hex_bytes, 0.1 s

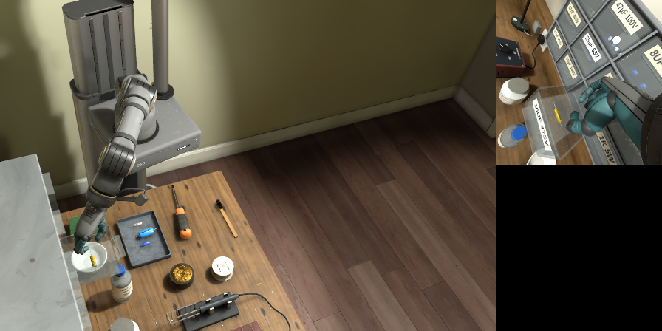R -237 1065 662, -3 100 -3, -56 -4 -83, 12, tips 14 22 90, 15 56 91, 5 37 63. Camera 2191, 8 75 66, 99 -11 0

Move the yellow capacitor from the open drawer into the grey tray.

7FE7F68718048138D7D9B800800800800800800800800800
